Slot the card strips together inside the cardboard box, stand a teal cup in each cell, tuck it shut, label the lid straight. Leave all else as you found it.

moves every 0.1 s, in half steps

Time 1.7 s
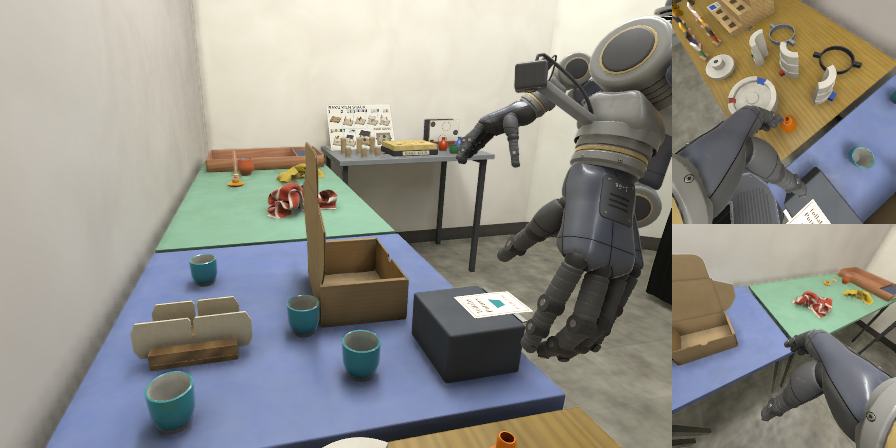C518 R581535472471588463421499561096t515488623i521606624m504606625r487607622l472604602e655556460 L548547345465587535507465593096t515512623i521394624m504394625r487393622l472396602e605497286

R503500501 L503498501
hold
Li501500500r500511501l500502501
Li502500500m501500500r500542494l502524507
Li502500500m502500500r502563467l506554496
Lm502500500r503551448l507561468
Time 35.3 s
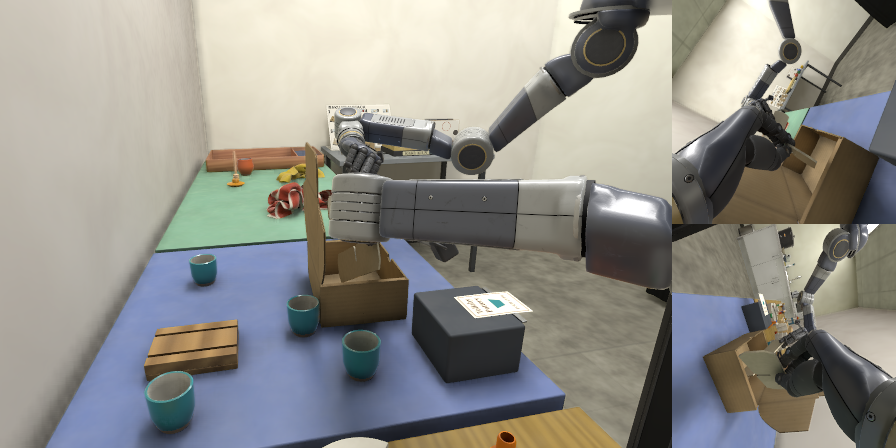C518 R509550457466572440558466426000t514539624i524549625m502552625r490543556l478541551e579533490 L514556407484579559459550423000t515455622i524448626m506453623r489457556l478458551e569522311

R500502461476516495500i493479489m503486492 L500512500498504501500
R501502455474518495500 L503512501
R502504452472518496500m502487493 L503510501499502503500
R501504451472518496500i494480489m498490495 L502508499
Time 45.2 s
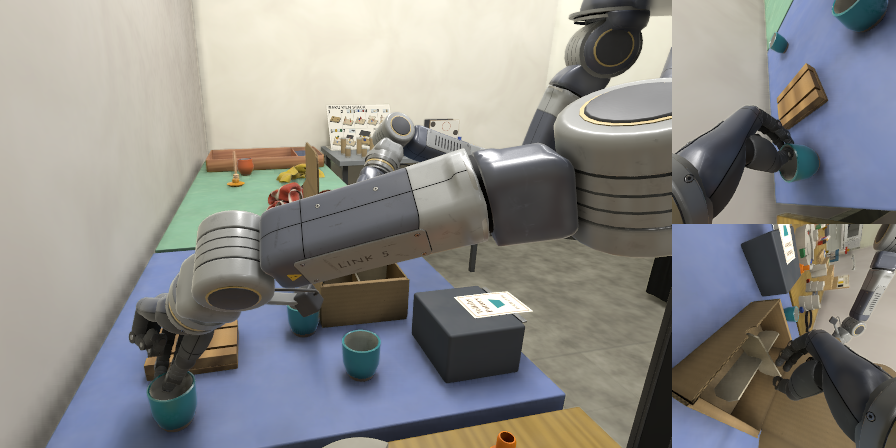C518 R506565427439579491523506403014t515532624i524562625m506561625r490540566l479540559e597550471 L451579353462592489544507411000t515460624i523447624m506449625r490460563l479461557e552510319

Li499507498m499509496r500500497l501500497
hold
Lt501488496i499506498m500508497r500500497
L504496502r500499497l500500498
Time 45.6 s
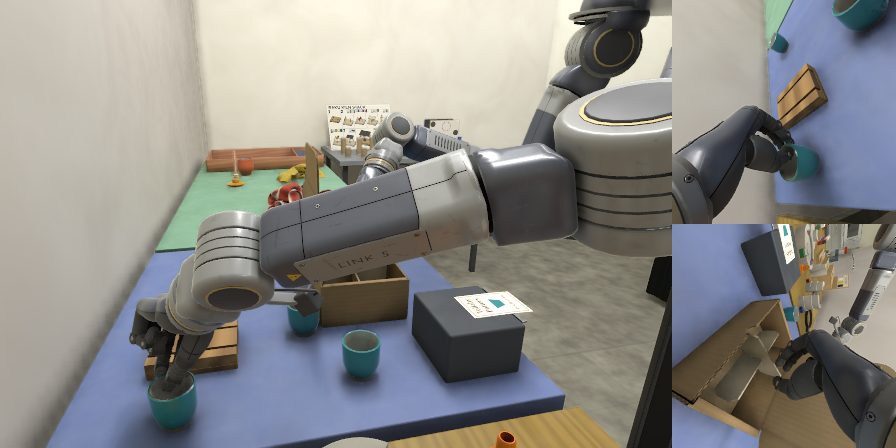C518 R506565427439579491523506403014t515532624i524562625m506561625r490540566l479540560e597550472 L451579353462592489544507411000t515461624i524448625m507450625r490460560l479461555e552510319

Ll500500498
L501496502m499507496r500499498l500499498
hold
hold
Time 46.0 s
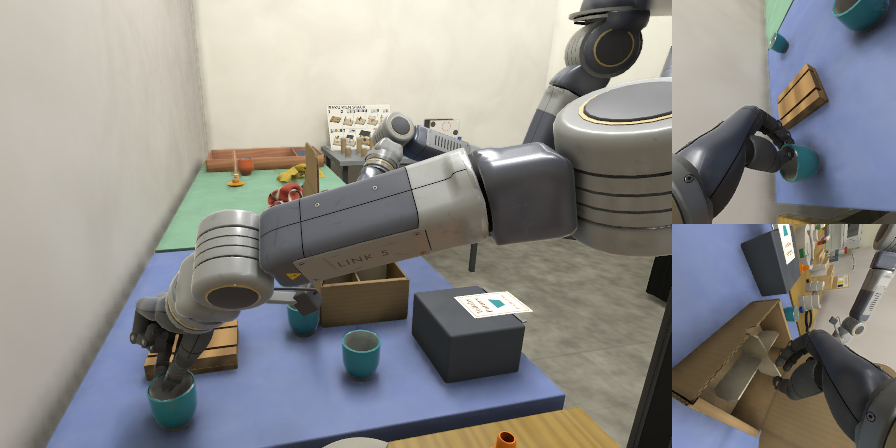C518 R506565427439579491523506403014t515532624i524562625m506561625r490540566l479540560e597550472 L451579353462592489544507411000t515461624i524448625m507450625r490459558l479460552e551510319

R503502501 Lr500499499l500499499
R503506501
R503510501
R503512501 Lt500487495i499504498r499499499l500499499
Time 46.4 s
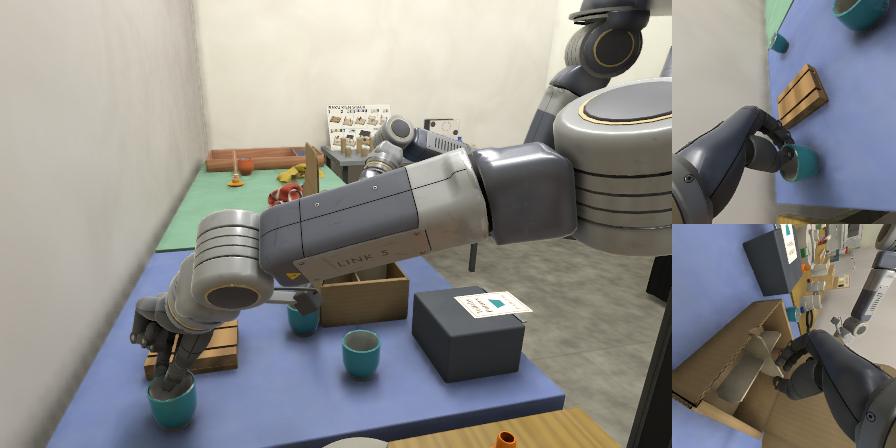C518 R507566427439579491523506403014t515532624i524561625m506561625r490540566l479540560e597550471 L451579353462592489544507411000t515461624i524448625m507450625r490458557l478459552e551510319

R503514501
R503516501
R502516499
R502516499
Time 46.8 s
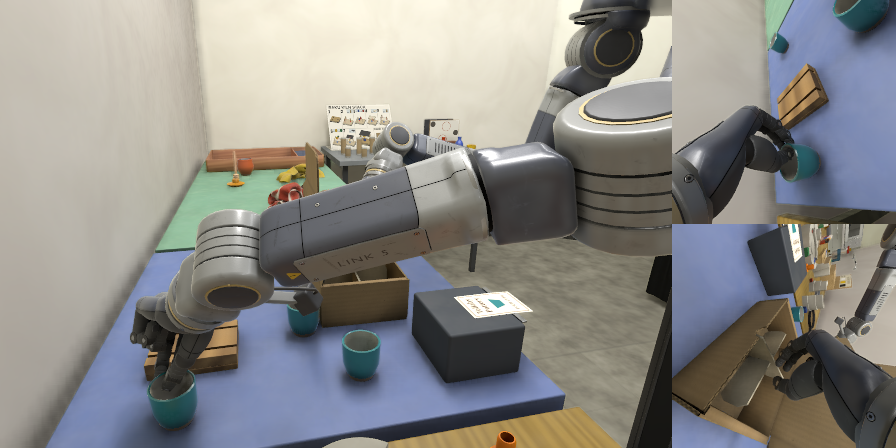C518 R506570427439579491523506403014t515532624i523561625m506561625r490540566l479540560e599551471 L451579353462592489544507411000t515461624i524447624m507450625r490458556l478458551e551510319

R503514501i500501501
R503514501
R501510502
R501510502
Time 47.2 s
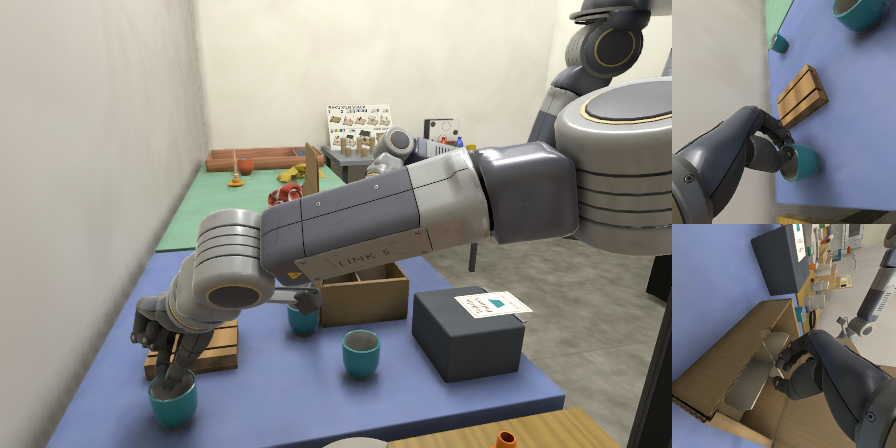C518 R507572427439579490523506403012t515532624i523558625m506561625r490540566l479540560e599551471 L451579353462592489544507411000t515461624i524447624m507450625r490458556l478458551e551510319

Ri502504501
Ri502505501
Ri502506502
Ri502507502
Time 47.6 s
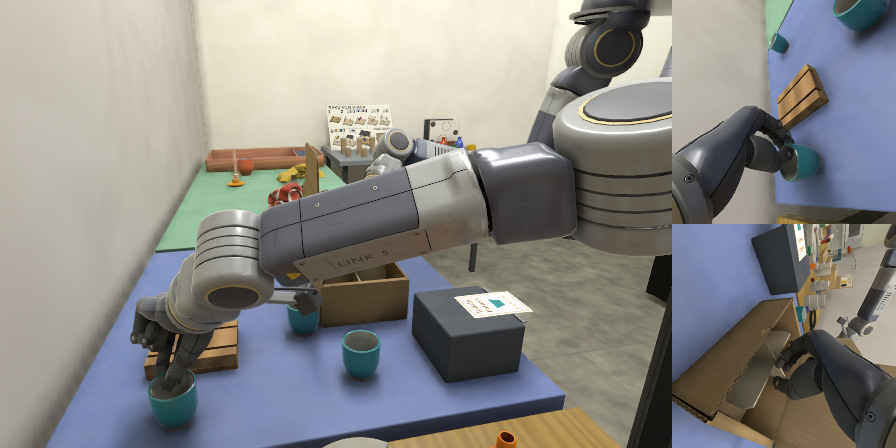C518 R506572427439579490523506403012t515532624i523558625m506561625r490540566l479540560e599551471 L451579353462592489544507411000t515461624i524447624m507450625r490458556l478458551e551510319

Ri502507502
Ri502508502 Li499504499m499508496r500499500
Ri502508502
Ri502508502
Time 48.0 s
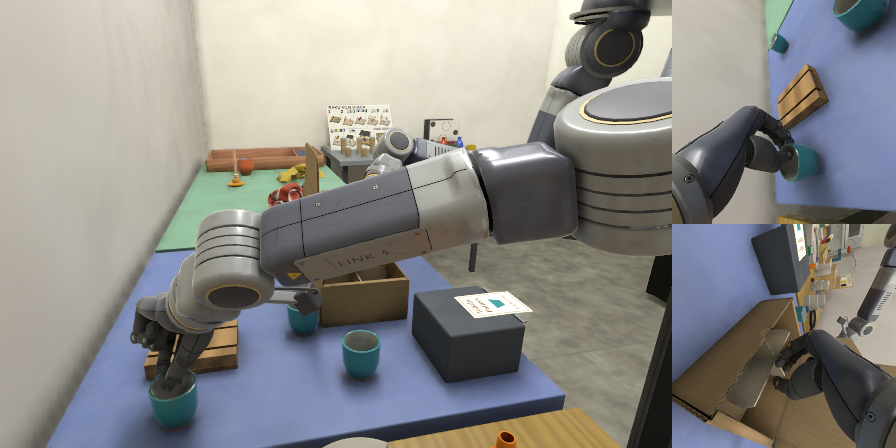C518 R506572427439579490523506403013t515532624i524560625m506561625r490540566l479540560e599551471 L451579353462592489544507411000t516461624i524447625m507450625r490457556l478458551e551510319

hold
Ri502508502
hold
R503508501i502508502
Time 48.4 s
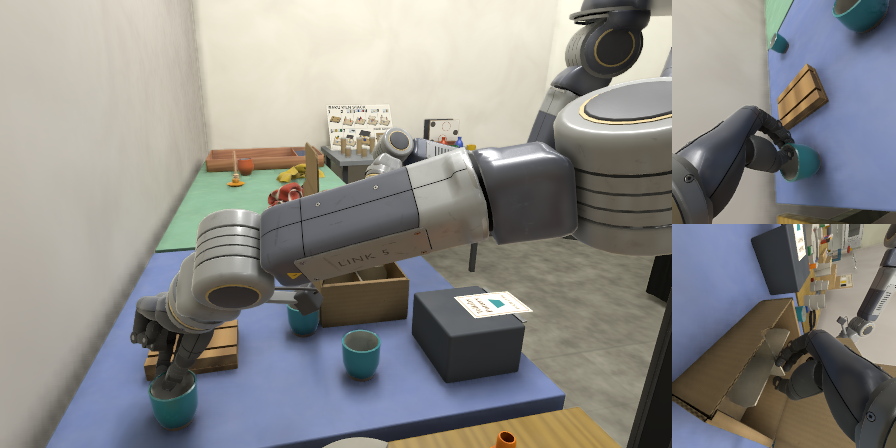C518 R506572427439579490523506403014t515532624i524561625m506561625r490540566l479540560e599551471 L451579353462592489544507411000t516461624i524447625m507450625r490457556l478458551e551510319

hold
Lm498509495
hold
hold
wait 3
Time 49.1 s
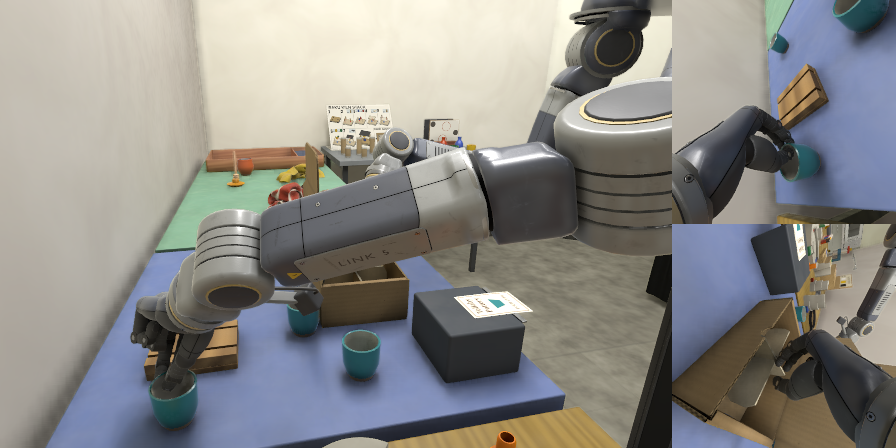C518 R506572427439579490523505403014t515532624i524561625m506561625r490540566l479540560e599551471 L451579353462592489544507411000t516461624i524447625m507450625r490457556l478458551e551510319

hold
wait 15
Lt499488496i499503499
hold
hold
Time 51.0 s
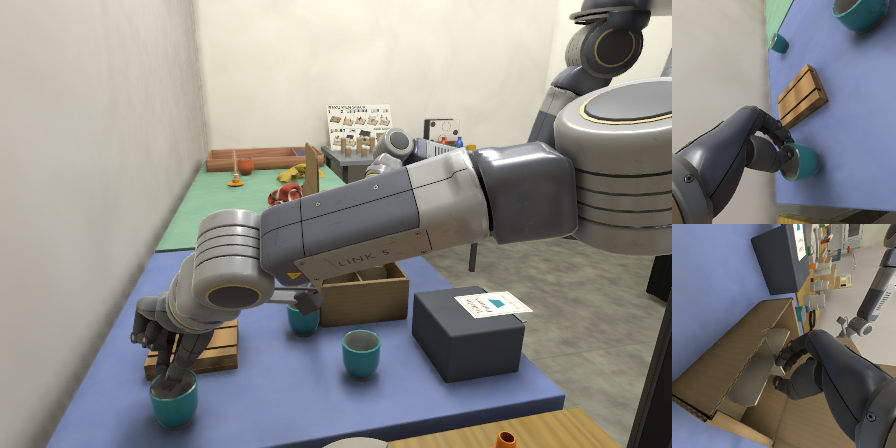C518 R506572427439579490523505403014t515532624i524562625m506561625r490540566l479540560e599551471 L451579353462592489544507411000t515461624i524447625m507450625r490457556l478458551e551510319

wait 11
Ri501506501
hold
hold
hold
hold
Ri502505502
hold
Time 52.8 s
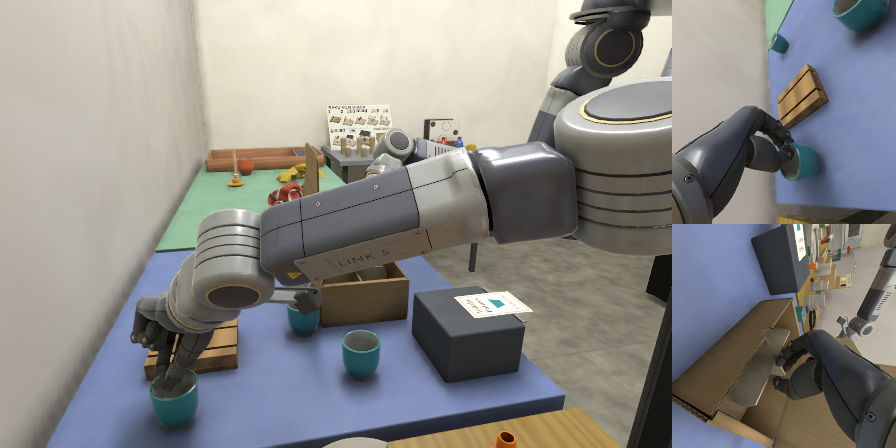C518 R506572427439579490523505403014t515532624i523561626m506561625r490540566l479540560e599551471 L451579353462592489544507411000t515461624i524447625m507450625r490457556l478458551e551510319

hold
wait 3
Lt498488495i499504498
Ri502505501
hold
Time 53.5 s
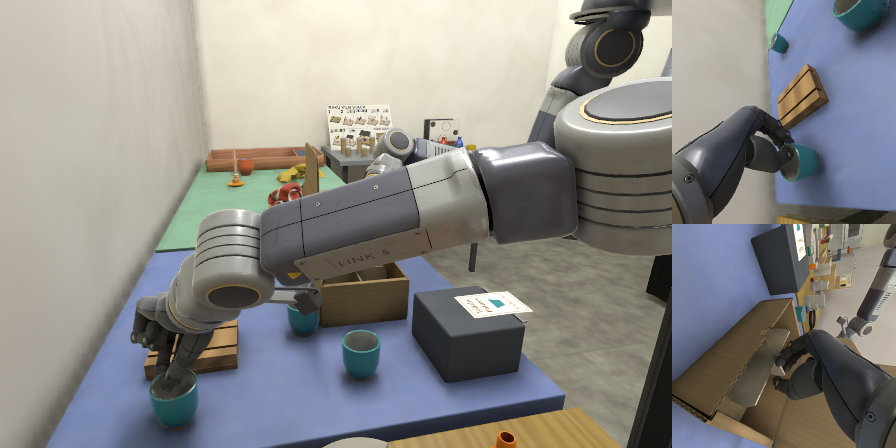C518 R506572427439579490523505403014t515532624i524561625m506561625r490540566l479540560e599551471 L451579353462592489544507411000t515461624i524447625m507450625r490457556l478458551e551510319

hold
hold
hold
Ri502506502
hold
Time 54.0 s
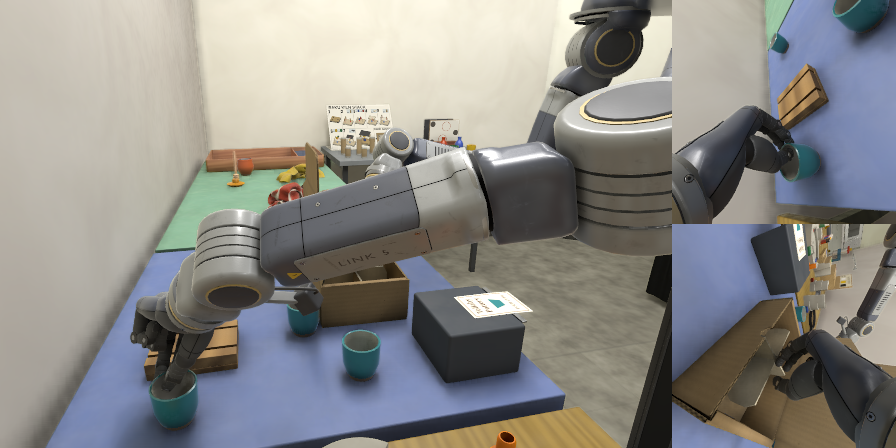C518 R506572427439579490523505403014t515532624i524561626m506561625r490540566l479540560e599551471 L451579353462592489544507411000t515461624i524447625m507450625r490457556l478458551e551510319

Rt500493500i502514501m500508500 L503494501e496490500
R502508503t500489500i503520500m500511500 L503488501
R503508505i502521500 L510478501
R503508505i502520500 L528472504500502500500
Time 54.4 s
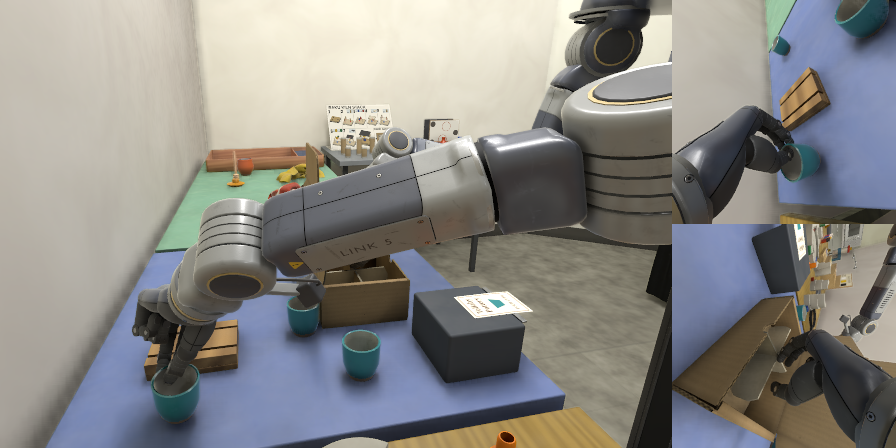C518 R506572428439579490523505403034t515522625i524571625m506571625r490540566l479540560e599550471 L452576353462592489544507410000t515461624i524447625m507451625r490457556l478458551e552507317

R503506505i502517500 L546466503500504500500
R502504503i502514501 L561462506500506500500
R502500503i502510501 L575458509500508500500e542462445
R504490502i502507501 L584456513500510500500t498485494i499505498m498509494e547458447
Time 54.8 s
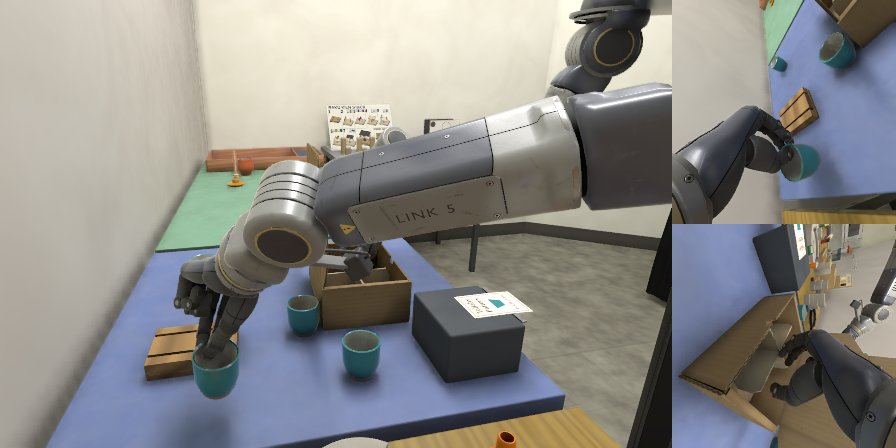C518 R506571429439579490523505403040t515521624i524581625m506572625r490540566l479540560e599550471 L466568355461592490539507408000t515461624i524447625m507451625r490457556l478458551e560501306

R503478505i502504501 L589454517500512500500e551458452
R499464510i501498501 L592452522501512497500m499508495e547454458
R494460522500504500500i499490500 L593452529501512497500i499505499m501506497e544452465
R488464539498508501500i498489500 L592452534500512500500e541450471
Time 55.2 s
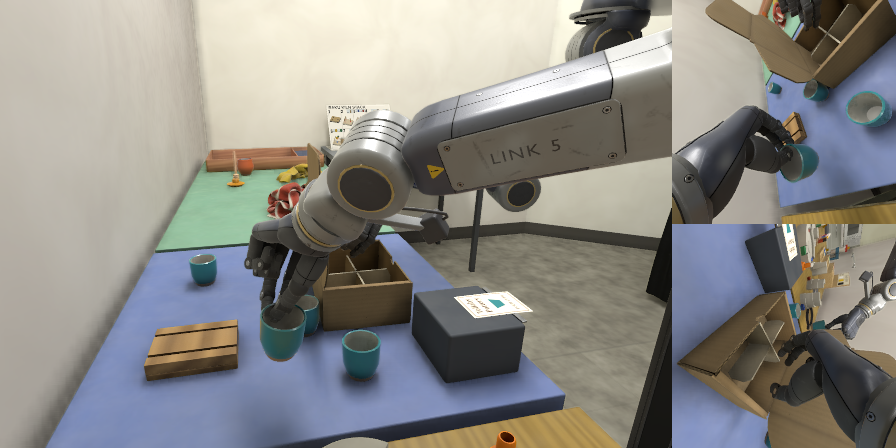C518 R505564432439579492521506402039t515521624i525578626m506572625r490540566l479540560e597550472 L486558360460592494531507405000t514461624i524447625m505450624r490457556l478458551e572490296

R483472558498512501500i498492499 L589454541500512500500e533452481
R477486576497514499500 L586456547500512500500m500508496e526450485
R474496590496516500500 L579462556500512500500e510450497
R471500596496518500500 L565470564501512497500e491450505
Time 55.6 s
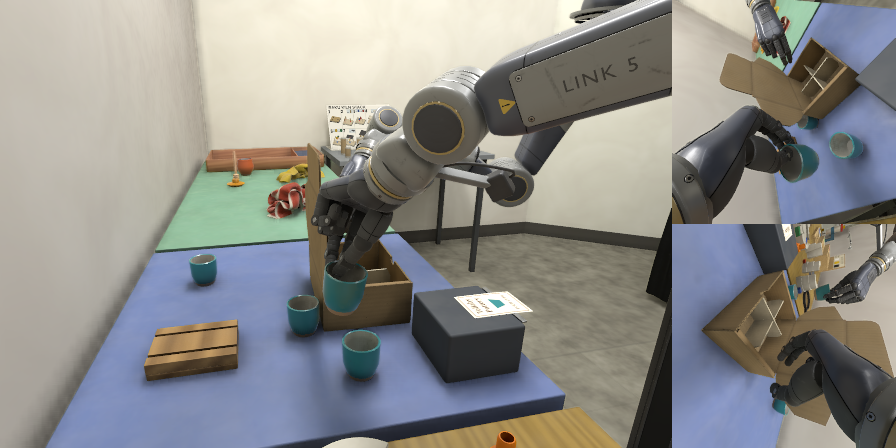C518 R500562449439579496510503401036t515521624i524572625m506572625r490540566l479540560e595548476 L504549370460592497523507403000t514461624i524447625m506450625r490457556l478458551e578478292

R469500597497520502500 L550478573501512497500
R468500595497520502500 L535488584500512500500t500485495m499509495
R470500594497520499500 L522494594500512500500
R468500595497520499500 L512502600500512500500e418476558
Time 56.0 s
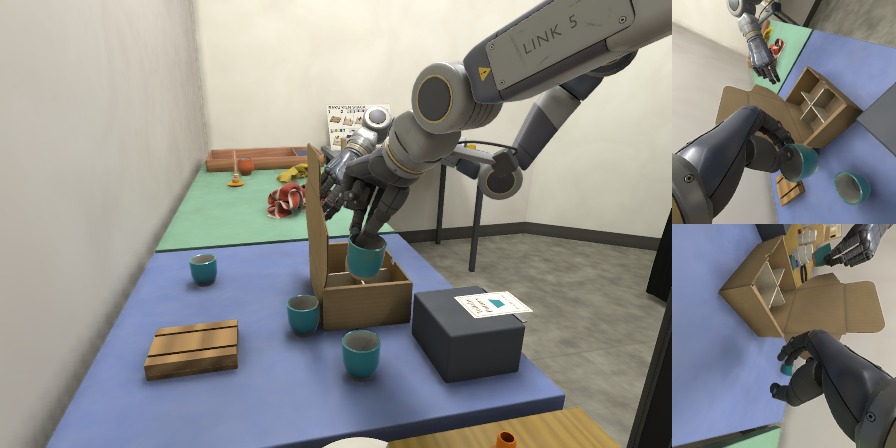C518 R492562471439579503495500400036t515521624i524572625m506572625r490540566l479540560e592545480 L510547389460592501514507401000t515461624i524447625m506450624r490457556l478458551e567469299

R466500596497518502500 L501508604500512500500e415498564
R465500595497518502500 L491514603500510500500e418524569
R467498586497518502500 L486516603502510499500e424536572
R474500573498516501500 L483518601502512499500e432538574
